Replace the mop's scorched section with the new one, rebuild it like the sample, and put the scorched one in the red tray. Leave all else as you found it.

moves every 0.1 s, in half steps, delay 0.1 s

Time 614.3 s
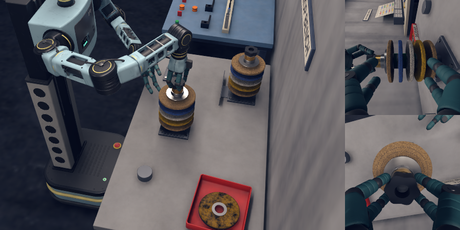C546 R503758539500600500540500592037t519473630i519526630m481527630r481473631e442712494 L480784568538505408498600505079t519548631i519453631m481453631r481548631e423779686

Rt500513496i501479493m501479493r501522492
Rt500510497i501484495m501484495r501517495
R498498501500500500500t500503499i500494499m500494499r500506499
Rt500499500i500501500m500501500r500499500
Rt500497500i500503500m500503500r500497500
R498498499500492500500t500495500i500505500m500505500r500496500
R498498499500452500500
R498500499500410500500r500497500
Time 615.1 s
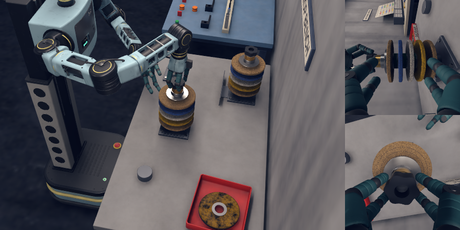C546 R503758539500600500540500592043t519470630i519529631m481529630r481469631e442712494 L480784568538505408498600505079t519548631i519453631m481453631r481548631e423779687

R498500499500378500500i500503500m500502500
R498500501498368499500t500499501m500502500
R498498501498364499500
R498498501500364500500m500502501
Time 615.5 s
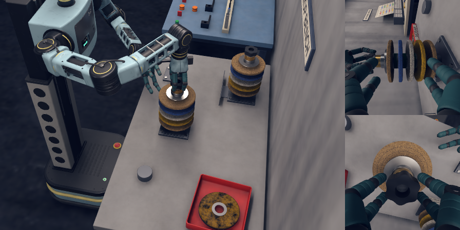C546 R503758539500600500477500597050t519467630i519532631m481532630r481467631e442713494 L480784568538505408498600505079t519548631i519453631m481453631r481548631e423779687

R498498499500364500500
R498500499500364500500
R498500499500364500500
R498500501500364500500i500501501
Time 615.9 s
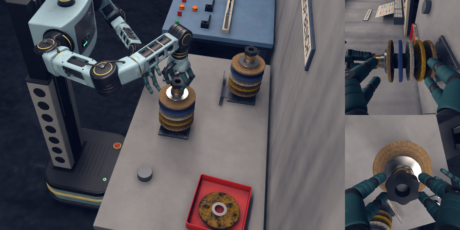C546 R503758539500600500413500549051t519466631i519533630m481534631r481467631e442714494 L480784568538505408498600505079t519548631i519453631m481453631r481548631e423779687

R498498499500364500500
R498498499501364498500
R498498499501366498500
R498498499501366498500
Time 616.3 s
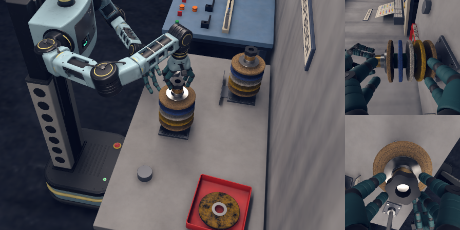C546 R503758539500600500405500468052t519466631i519534631m481534631r481467631e442715494 L480784568538505408498600505079t519548631i519453631m481453631r481548631e423779687

R496500501500364500500
R496500501500364500500
R498500501500364500500e501496502
R498498499500364500500
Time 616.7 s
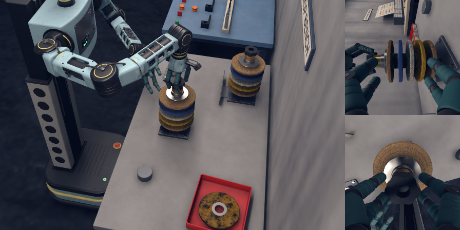C546 R503758539500600500460500408052t519466631i519534631m481534631r481467631e442716494 L480784568538505408498600505079t519548631i519453631m481453631r481548631e423779687

R498498499500364500500
R498498499500364500500
R498500499500364500500
R498500499500366500500
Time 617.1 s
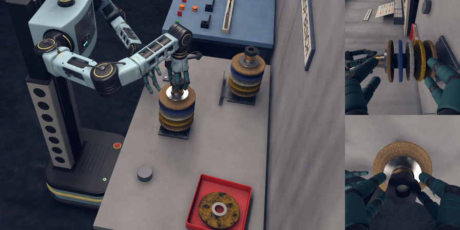C546 R503758539500600500541500409052t519466631i519534631m481534631r481467631e442716494 L480784568538505408498600505079t519548631i519453631m481453631r481548631e423779686

R498500501500366500500
R498498501500364500500
R498498501500364500500
R498498499500372500500
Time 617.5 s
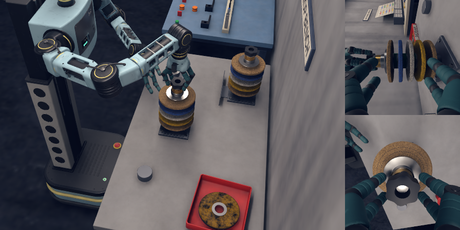C546 R503758539500600500595500468052t519466631i519534631m481534631r481467631e442716494 L480784568538505408498600505079t519548631i519453631m481453631r481548631e423779686

R498498499500410500500
hold
hold
hold
